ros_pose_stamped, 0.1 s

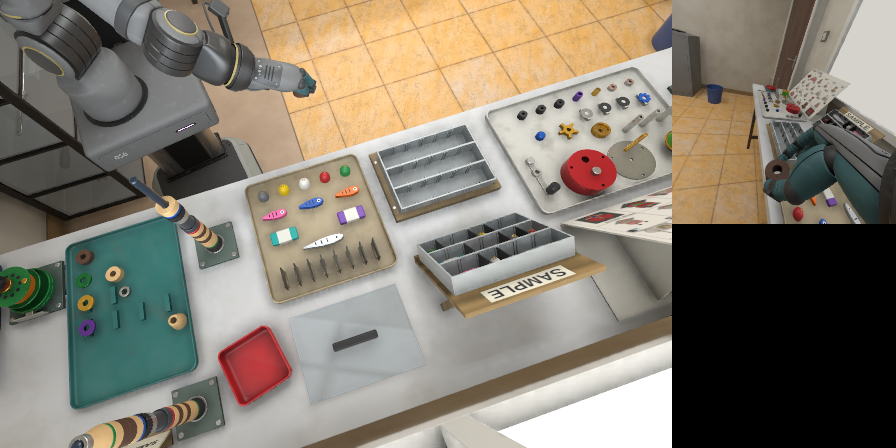R 360 352 937, -29 38 -88, 71 70 7, 15, tips 12 19 104, 13 56 105, 6 38 53. Base. Camera 792 232 1419, -34 11 -93, 45 89 -6
pose: {position: {x: 0.3595, y: 0.3524, z: 0.9372}, orientation: {x: -0.368, y: -0.897, z: -0.125, w: 0.211}}
gripper: {position: 0.0151}
thumb: {thumb_x: 0.0125, thumb_y: 0.0195, thumb_z: 0.1043}
index: {index_x: 0.0128, index_y: 0.0561, index_z: 0.1054}
middle: {middle_x: 0.0058, middle_y: 0.0382, middle_z: 0.0528}
base: {forward: 0.0000, left: 0.0000, turn_left: 0.000}

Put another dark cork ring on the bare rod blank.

pose: {position: {x: 0.3729, y: 0.2938, z: 0.9793}, orientation: {x: -0.413, y: -0.866, z: -0.146, w: 0.240}}
gripper: {position: 0.0003}
thumb: {thumb_x: 0.0135, thumb_y: 0.0314, thumb_z: 0.1018}
index: {index_x: 0.0137, index_y: 0.0456, index_z: 0.1023}
middle: {middle_x: 0.0058, middle_y: 0.0383, middle_z: 0.0527}
base: {forward: -0.0001, left: 0.0000, turn_left: 0.000}
